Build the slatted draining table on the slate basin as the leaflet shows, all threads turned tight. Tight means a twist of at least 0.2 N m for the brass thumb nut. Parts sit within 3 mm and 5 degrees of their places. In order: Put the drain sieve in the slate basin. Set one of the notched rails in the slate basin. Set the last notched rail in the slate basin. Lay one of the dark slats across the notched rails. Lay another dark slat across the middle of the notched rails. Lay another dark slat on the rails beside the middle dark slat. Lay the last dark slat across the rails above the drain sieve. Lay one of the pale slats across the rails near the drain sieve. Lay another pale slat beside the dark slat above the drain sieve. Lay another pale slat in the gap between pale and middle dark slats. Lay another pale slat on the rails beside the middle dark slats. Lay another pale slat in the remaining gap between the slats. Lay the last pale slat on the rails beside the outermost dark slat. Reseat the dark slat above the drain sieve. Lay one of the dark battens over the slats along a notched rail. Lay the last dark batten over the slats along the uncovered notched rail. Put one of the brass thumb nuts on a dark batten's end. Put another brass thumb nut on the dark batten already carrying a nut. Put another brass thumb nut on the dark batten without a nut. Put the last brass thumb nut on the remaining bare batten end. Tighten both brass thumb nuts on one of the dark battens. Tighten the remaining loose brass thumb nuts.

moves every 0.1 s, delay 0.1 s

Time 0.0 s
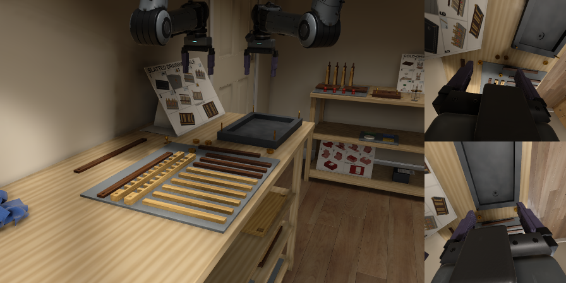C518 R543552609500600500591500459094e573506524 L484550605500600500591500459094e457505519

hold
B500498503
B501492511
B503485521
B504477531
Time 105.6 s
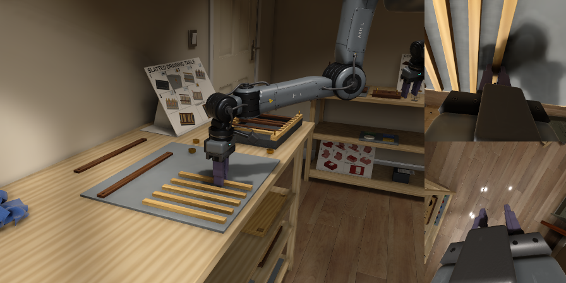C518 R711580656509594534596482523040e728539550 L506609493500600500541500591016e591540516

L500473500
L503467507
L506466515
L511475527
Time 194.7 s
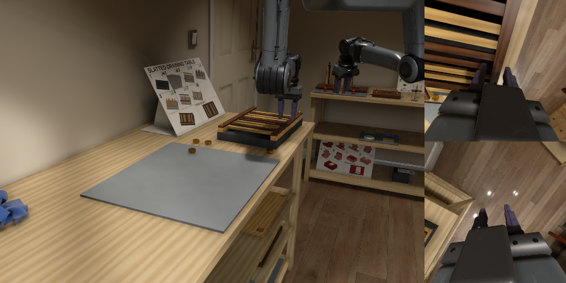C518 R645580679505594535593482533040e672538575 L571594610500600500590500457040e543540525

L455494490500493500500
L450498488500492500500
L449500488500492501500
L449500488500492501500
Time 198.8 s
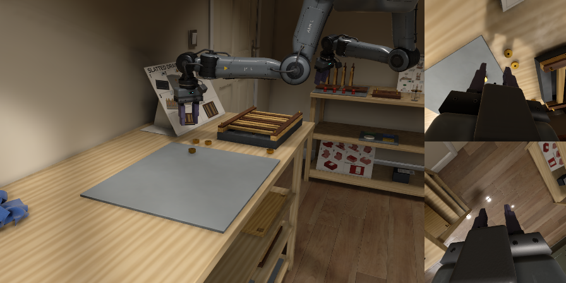C518 R633580736494594535577482561040e692538642 L479592579500600500588500547040e566538562

B523449542
B520455537
B517462532
B513470526
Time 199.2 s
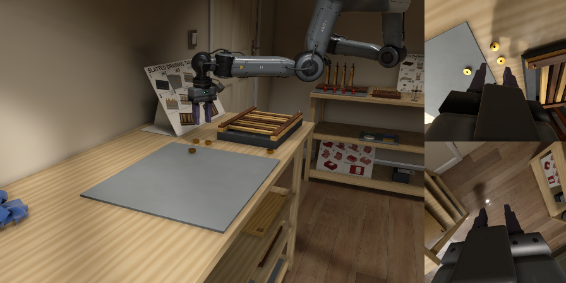C518 R624580757490594534569482570040e694538673 L490592582500600500582500558040e580538576

B509478519
B505487511
hold
hold
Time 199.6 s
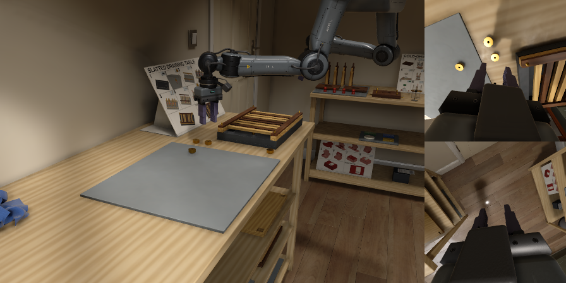C518 R619580765488594533565482574040e693538686 L495592583500600500578500562040e585538583

L500504498 B500500500
L500511500
L500518502
L500523500
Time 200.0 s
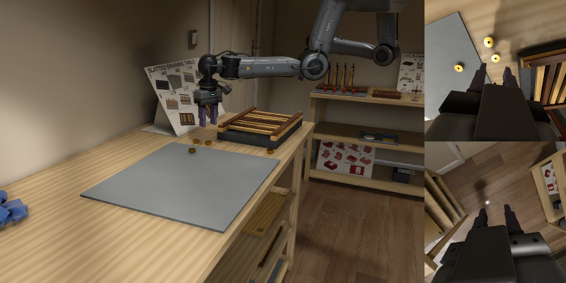C518 R619580764488594533565482573040e693538686 L495595583500600500579500562040e585538583

L500525499
L500525500
L499524500
L499521499
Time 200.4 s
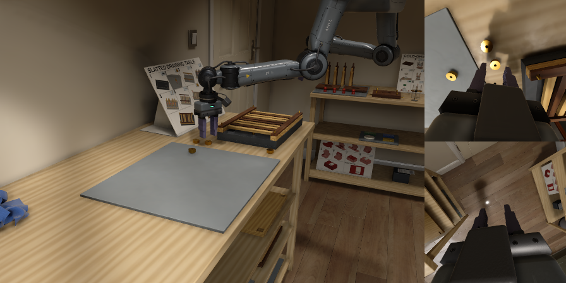C518 R619580764488594533565482574040e693538686 L495606583500600500579500562040e584538583

L500515499
L500509500
L500505500
hold
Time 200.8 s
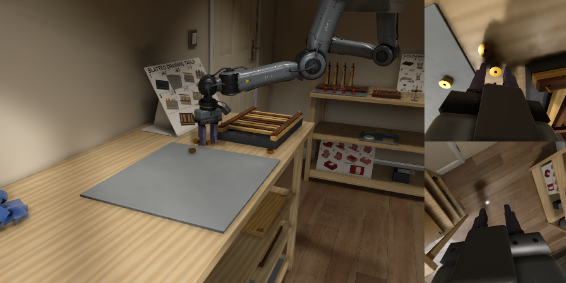C518 R619580764488594533565482574040e693538687 L495612583500600500579500562040e583538583

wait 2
L500500501500500500460
hold
L500500500
hold
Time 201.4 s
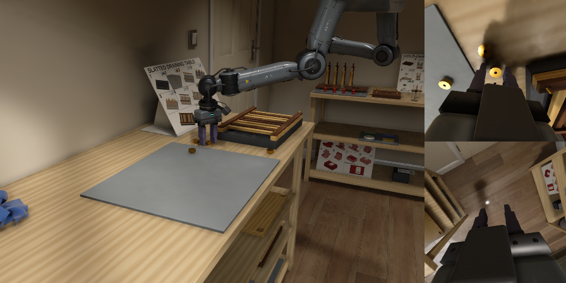C518 R619580764488594533565482574040e693538687 L494612583500600500579500562040e583538583

hold
hold
hold
hold
L500497500
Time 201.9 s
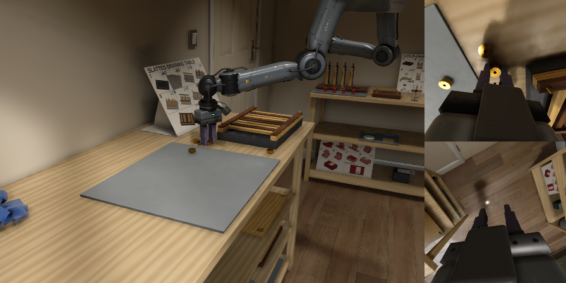C518 R619580764488594533565482574040e693538687 L494612583500600500579500562025e583538583

L500493500
L500485500
L500476500
L501466502
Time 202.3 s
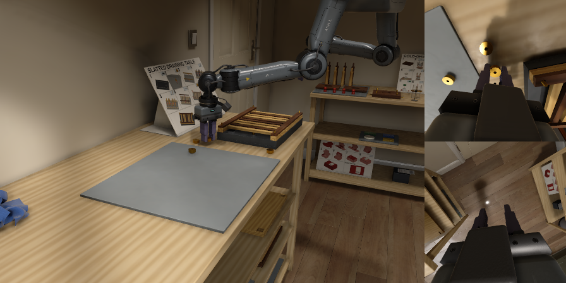C518 R619580764488594533565482574040e693538687 L495607583500600500579500562025e584538583

L503458505500500502500
L508462514
L516474527500500501500
L521486537
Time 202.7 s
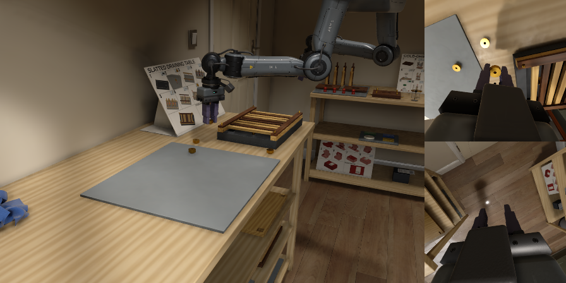C518 R619580764488594533565482574040e693538687 L497591587497600500578502562025e588539584

L526495543501500500500
L528499546
L527500547501500500500
L527500546
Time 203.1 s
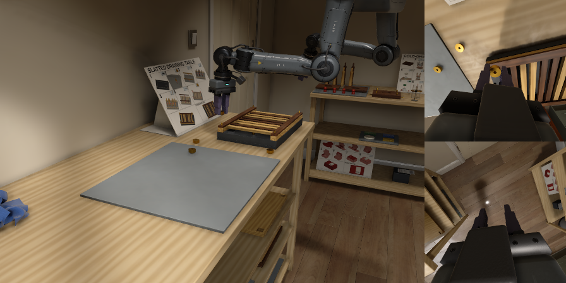C518 R619580764488594533565482574040e693538687 L508588607497600500578502562025e597540584

L527500546501500500500
L527500546
L527501546
L527500546501500499500
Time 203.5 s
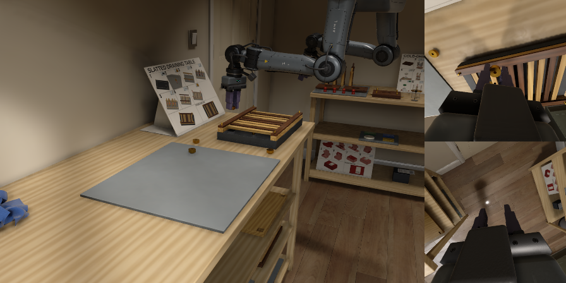C518 R619580764488594533565482574040e693538687 L520588627496600501578502562025e601540583

L527500546
L528500547
L528500546501501499500
L527499546
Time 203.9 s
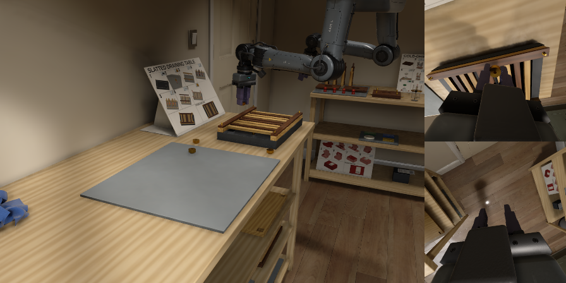C518 R619580764488594533565482574040e693538687 L532589648497600501578502562025e599540584

L527500546
L524502541500500499500
L520505533499500498500
L514508522
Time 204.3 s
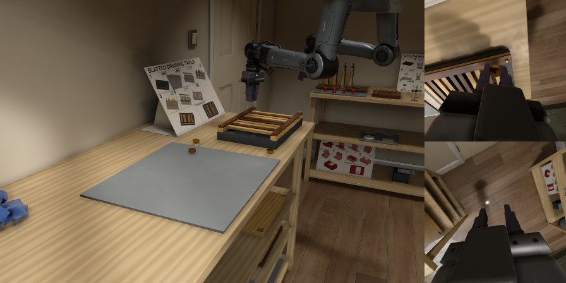C518 R619580764488594533565482573040e694538687 L542589667498600501579500562025e595540591

L507510510499500499500
L502509502
hold
hold
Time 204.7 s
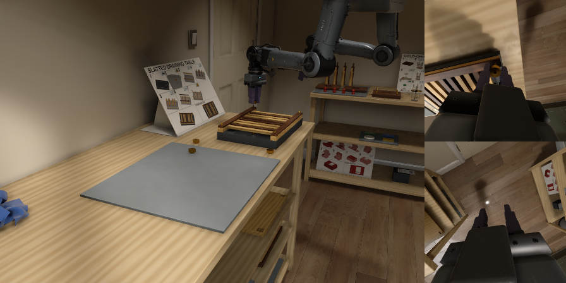C518 R619580764488594533565482574040e693538687 L545593672500600500579500562025e594539596

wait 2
L499501502
L498502502
L499502501
L500503500
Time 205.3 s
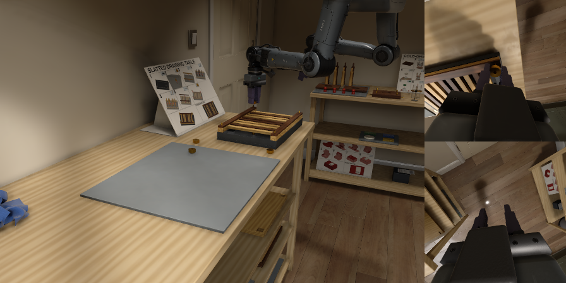C518 R619580764488594533565482574040e693538687 L545593672500600500579500562025e594539596

L501504500
L500504500
L500503500
L500503500
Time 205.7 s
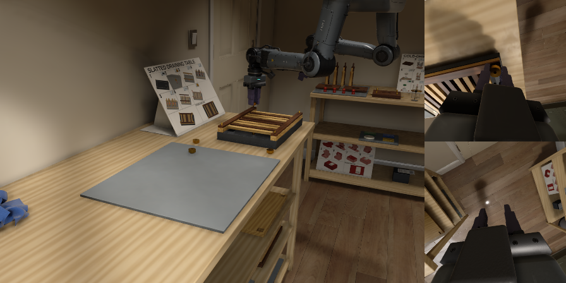C518 R619580764488594533565482574040e693538687 L545595672500600500579500562025e594539596

L500503500
L500503500
hold
hold
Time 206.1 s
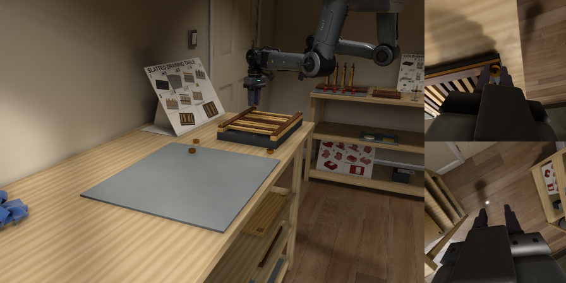C518 R619580764488594533565482574040e693538687 L545596672500600500579500562025e594539597

L500501499500500500516
hold
hold
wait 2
L500499501
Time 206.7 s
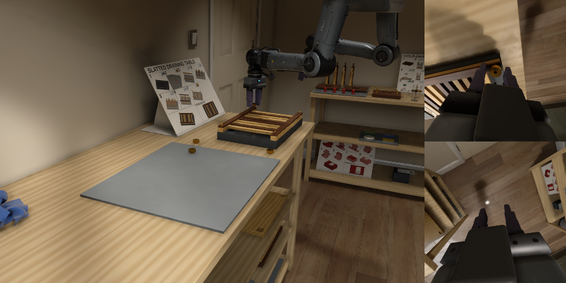C518 R619580764488594533565482574040e693538687 L545597672500600500579500562040e595539596

L500497501
L499493500
L496490495
L490489487
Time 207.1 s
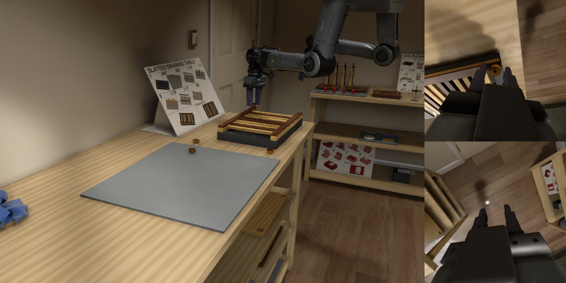C518 R619580764488594533565482574040e693538687 L545595672500600500579500562041e594539596

L482491476
L475495467
L471498462
L470500460
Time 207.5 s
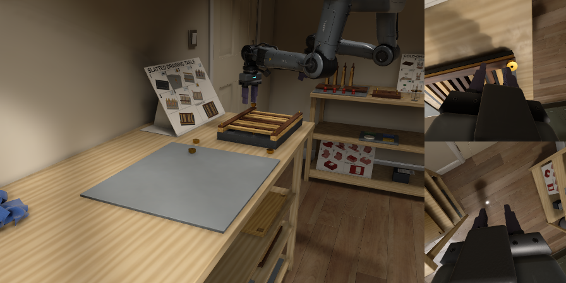C518 R619580764488594533565482574040e693538686 L537591662500600500579500562041e595539592

L469500460
L470500460
L469500460
L469500460
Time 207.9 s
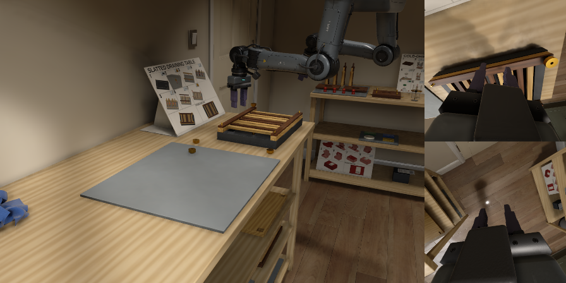C518 R619580764488594533565482574040e693538686 L524591644500600501579500562041e596540589

L469500460
L469500460
L469500460
L470500460
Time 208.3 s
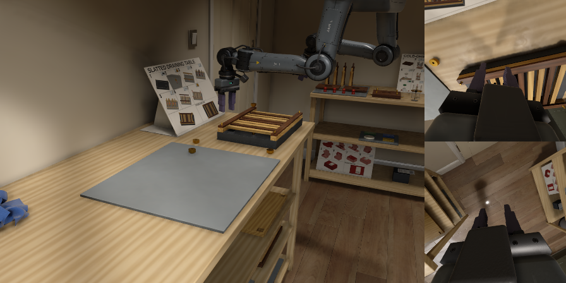C518 R619580764488594533565482574040e693538686 L511591626500600501579500562041e593540588

L470499460
L469499459
L469500459
L469500460
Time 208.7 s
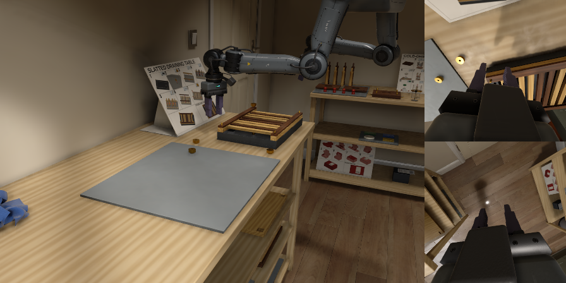C518 R619580764488594533565482574040e693538686 L498591608500600501579500562041e586538588

L472503462
L475508467
L482515476
L489522486
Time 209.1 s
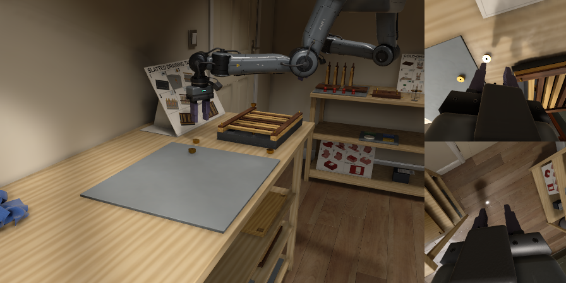C518 R619580764488594533565482574040e693538686 L486593591500600501579499562041e576536585

L496523494
L499517498
L500509500
hold
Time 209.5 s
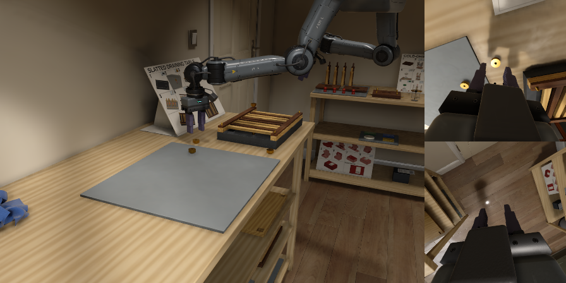C518 R619580764488594533565482574040e693538687 L483602587500600500579500562041e572534583

L500501500
hold
hold
L500505500
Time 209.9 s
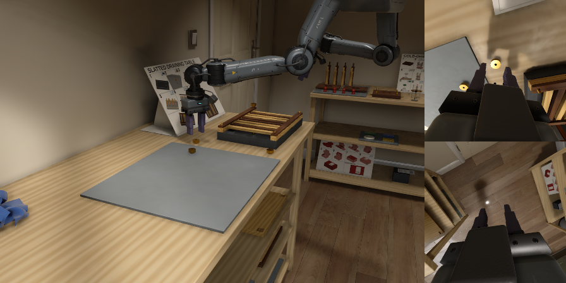C518 R619580764488594533565482574040e693538687 L483603587500600500579500562041e572534583

L500511500
L501516501
L500518501
L500516500
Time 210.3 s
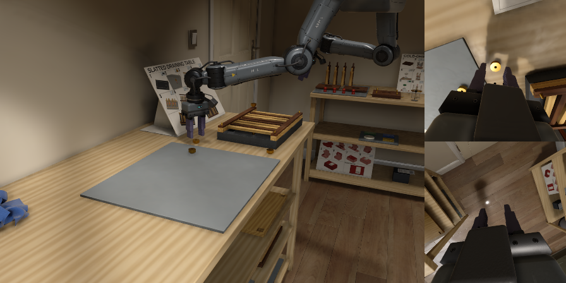C518 R619580764488594533565482574040e693538687 L483607587500600500579500562041e571534583

L500510500
L500504500
hold
hold
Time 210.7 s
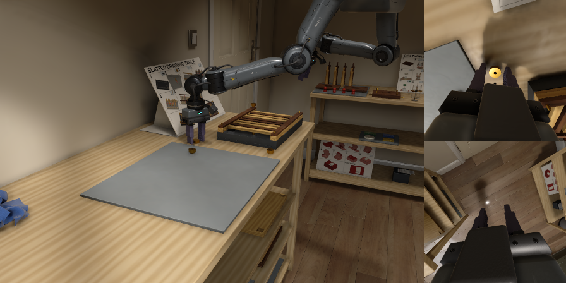C518 R619580764488594533565482574040e693538687 L483612587500600500579500562041e570534583

L500500500500501500460
hold
hold
hold
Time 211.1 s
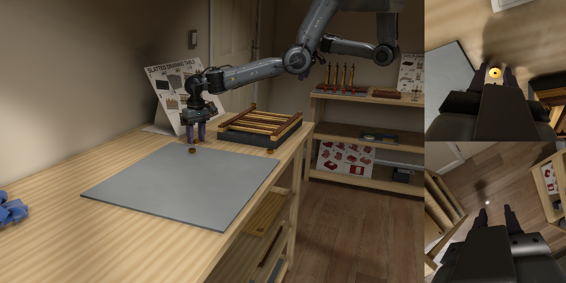C518 R619580764488594533565482574040e693538687 L483612587500600500579500561040e570534583

hold
hold
L500498500
L500494500
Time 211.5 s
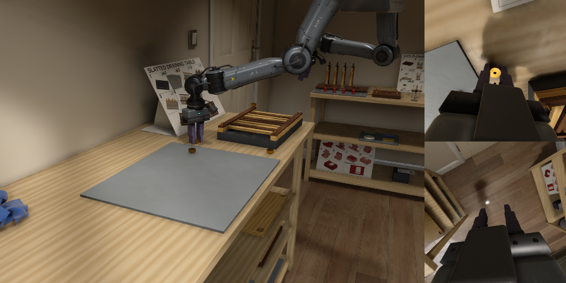C518 R619580764488594533565482574040e693538687 L483612587500600500579500561025e570534583

L500487500
L500478500
L501468500
L503460501
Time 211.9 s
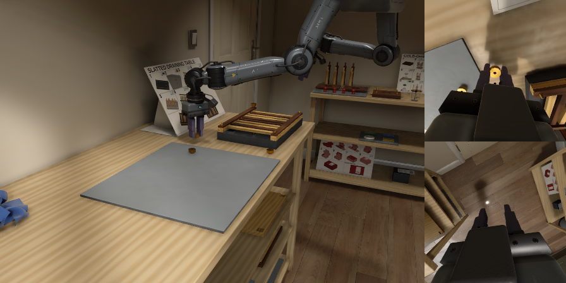C518 R619580764488594533565482574040e693538687 L483604587500600500579500561025e572534583

L511461505500500501500
L522470511500501502500
L534482516
L541493519500502500500
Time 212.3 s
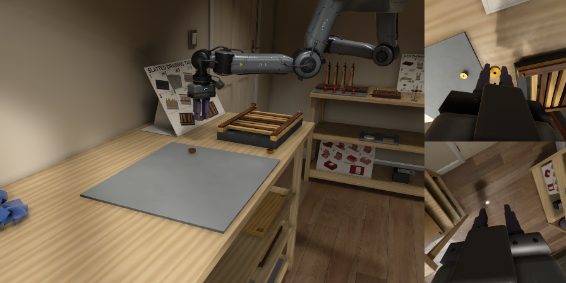C518 R619580764488594533565482574040e693538687 L490589590497600500580502560025e580537585

L540501518
L534507515500502498500
L523510510
L510510505500500498500
